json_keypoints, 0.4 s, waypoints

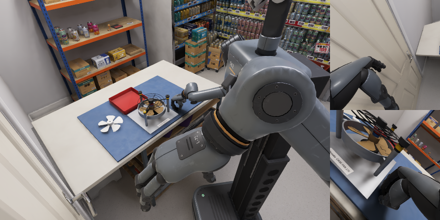R 287 -466 32, 1 2 -100, 73 -68 0, 17, tips 17 29 123, 25 61 124, 6 63 125, -14 43 56. L 429 416 615, 0 0 -100, -100 0 0, 96, tips 17 13 122, 29 -106 123, 6 -107 125, -18 -107 121. Base. Camera 459 602 946, -6 -76 -65, -99 12 -5
{"right": {"points": [285.6, -467.9, 151.6, 273.8, -453.6, 31.7, 300.6, -478.5, 31.6], "thumb": [16.6, 28.8, 123.2], "index": [24.8, 60.8, 124.4], "middle": [5.6, 63.1, 124.6], "ring": [-13.6, 43.0, 56.2]}, "left": {"points": [429.0, 416.0, 735.3, 371.0, 416.0, 615.3, 487.0, 416.0, 615.3], "thumb": [16.9, 12.7, 121.9], "index": [29.1, -106.0, 123.5], "middle": [5.6, -106.9, 124.6], "ring": [-18.0, -107.0, 121.0]}, "base": [0.0, 0.0, 0.000]}

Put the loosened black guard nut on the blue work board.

{"right": {"points": [285.9, -467.9, 146.0, 279.6, -458.6, 26.0, 295.5, -473.4, 26.0], "thumb": [16.7, 37.2, 121.2], "index": [24.7, 59.3, 123.3], "middle": [5.6, 55.5, 121.5], "ring": [-13.4, 42.2, 56.2]}, "left": {"points": [429.2, 415.9, 735.0, 371.2, 415.9, 615.0, 487.2, 415.9, 615.0]}}
